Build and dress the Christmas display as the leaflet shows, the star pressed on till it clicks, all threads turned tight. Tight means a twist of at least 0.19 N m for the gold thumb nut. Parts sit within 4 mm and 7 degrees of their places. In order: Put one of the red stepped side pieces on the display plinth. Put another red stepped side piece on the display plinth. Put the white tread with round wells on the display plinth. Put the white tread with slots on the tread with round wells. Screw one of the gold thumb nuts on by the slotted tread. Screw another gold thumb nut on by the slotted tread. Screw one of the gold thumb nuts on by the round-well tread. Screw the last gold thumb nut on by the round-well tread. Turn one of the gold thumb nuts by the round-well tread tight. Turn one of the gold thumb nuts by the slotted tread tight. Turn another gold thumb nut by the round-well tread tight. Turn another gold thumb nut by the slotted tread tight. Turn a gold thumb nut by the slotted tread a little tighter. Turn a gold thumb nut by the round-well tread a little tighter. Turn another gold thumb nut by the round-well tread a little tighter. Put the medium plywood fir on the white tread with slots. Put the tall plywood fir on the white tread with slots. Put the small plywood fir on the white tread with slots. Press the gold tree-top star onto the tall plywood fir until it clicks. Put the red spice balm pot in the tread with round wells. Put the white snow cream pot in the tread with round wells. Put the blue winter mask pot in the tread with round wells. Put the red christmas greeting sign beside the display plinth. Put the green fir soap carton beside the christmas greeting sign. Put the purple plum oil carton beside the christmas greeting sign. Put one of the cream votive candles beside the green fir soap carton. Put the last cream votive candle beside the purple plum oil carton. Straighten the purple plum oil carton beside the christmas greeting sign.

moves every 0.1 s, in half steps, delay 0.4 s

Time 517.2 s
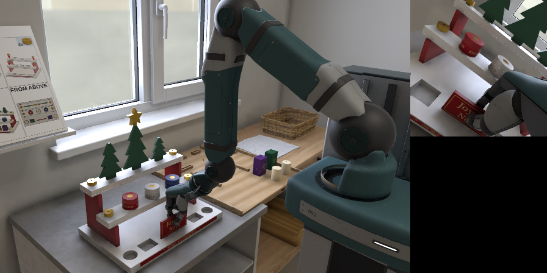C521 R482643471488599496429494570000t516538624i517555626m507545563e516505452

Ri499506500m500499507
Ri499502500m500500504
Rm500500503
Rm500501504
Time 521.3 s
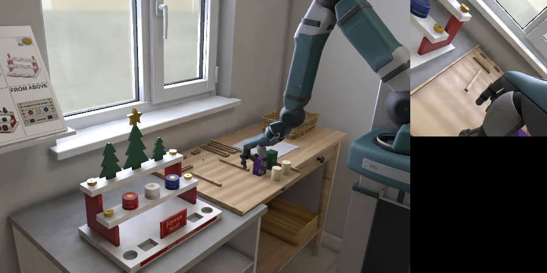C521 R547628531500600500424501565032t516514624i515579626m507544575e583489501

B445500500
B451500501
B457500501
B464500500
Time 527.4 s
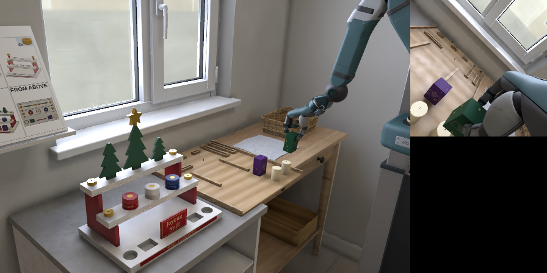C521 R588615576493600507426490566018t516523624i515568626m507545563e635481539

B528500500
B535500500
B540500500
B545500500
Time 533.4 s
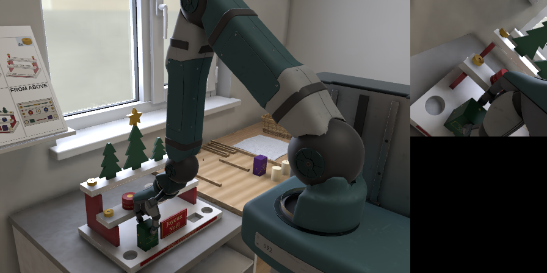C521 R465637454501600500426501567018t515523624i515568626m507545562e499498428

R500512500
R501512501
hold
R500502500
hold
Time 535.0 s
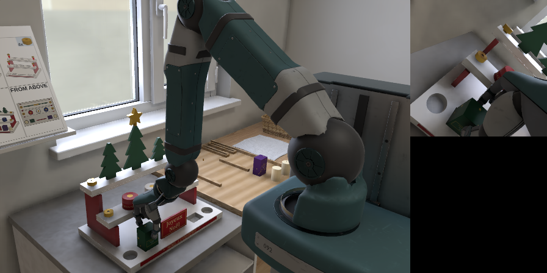C521 R465640454501600500426501567027t515518624i514574626m507545563e498500429

R501458496t500497500i500502500
R503444477500496500500m500500502
R505444462
R503466472499496501500i500501500
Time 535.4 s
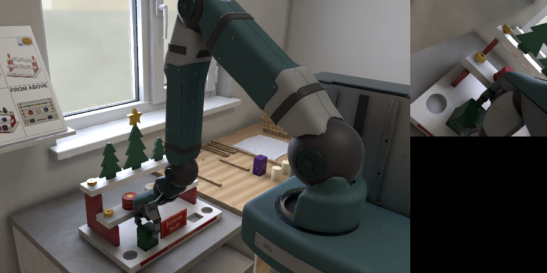C521 R465638454501600500426501567029t515517624i515577626m506543572e499498428

hold
R497500500
hold
R500498500500500500500
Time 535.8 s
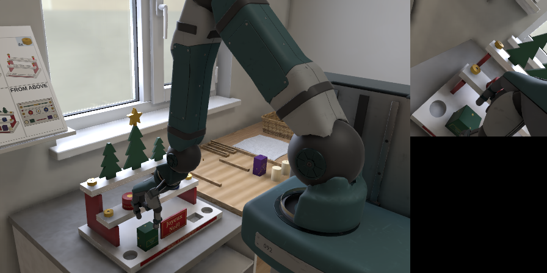C521 R466628449500600500424500565032t515514624i515579626m506544574e503490422

hold
R500500500 B499500500
B494500500
B486500500
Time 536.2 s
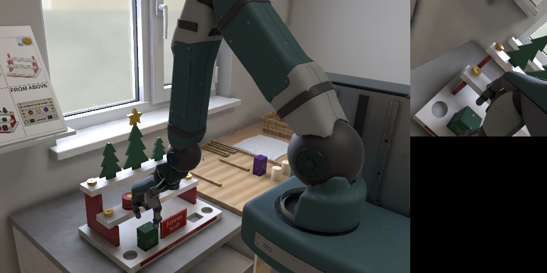C521 R466628449501600500424501565032t515514624i515579626m506544574e504489421

B479500500
B472500500
B465500500
B459500499
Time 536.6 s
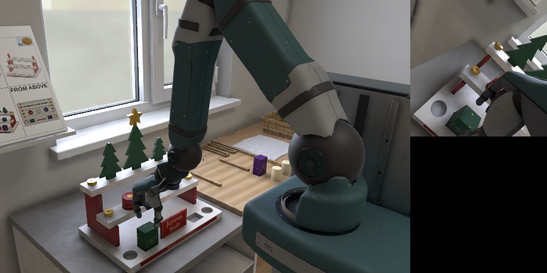C521 R467628450501600500424501565032t515514624i515579626m506544574e505489421

R501500501 B454500499
B449500500
B443500500
B439500499
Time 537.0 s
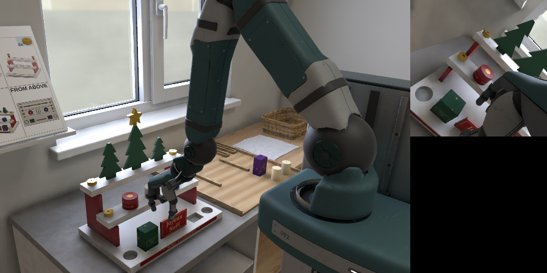C521 R478628461501600500424501565032t515514624i515579626m506544574e517489433

B436500499
B433500500
B431500500
B429500499
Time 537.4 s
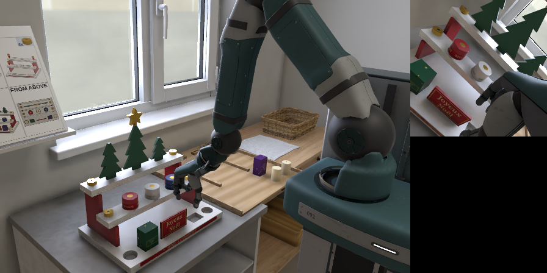C521 R493628476501600500424501565032t515514624i515579626m506544574e529489446

B428500499
B428500499
B429500500
B431500500
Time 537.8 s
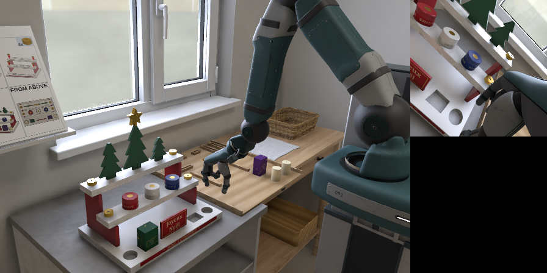C521 R514628497501600500424501565032t515514624i515579626m506544574e549489467

B433500500
B436500499
B439500499
B444500499
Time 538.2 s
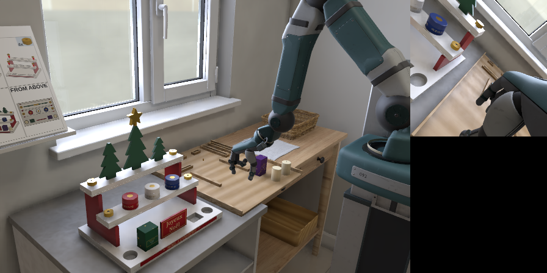C521 R536628520501600500424501565032t515514624i515579626m506544574e572489489

B449500500
B454500500
B459500500
B465500500
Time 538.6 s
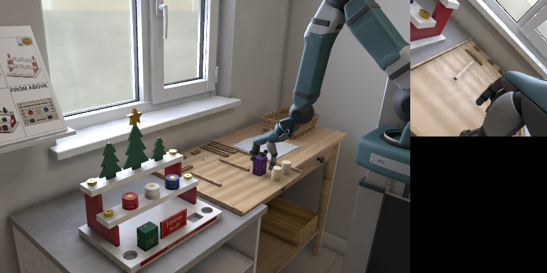C521 R558628542500600500425501566032t515514624i515579626m506544574e596489514

B472500500
B479500500
B487500500
B494500500
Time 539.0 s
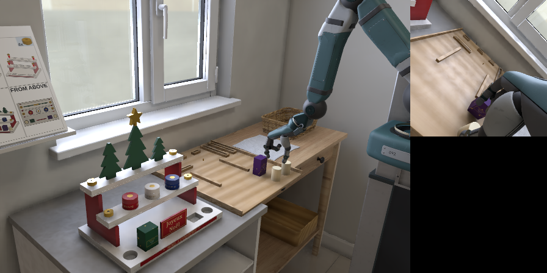C521 R571628555500600500425501566032t515514624i515579626m506544574e609489527

hold
hold
hold
hold
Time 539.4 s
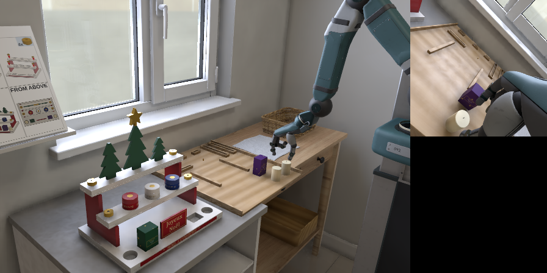C521 R576628559500600500425501566032t515514624i515579626m506544574e613489531

R469500531
R435500562
R422502575
R429500568500502500500
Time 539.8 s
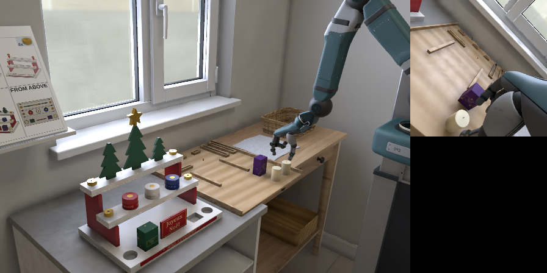C521 R576628559501600500425501566032t515514624i515579626m506544574e614489531

R459498541
R486498514
hold
hold
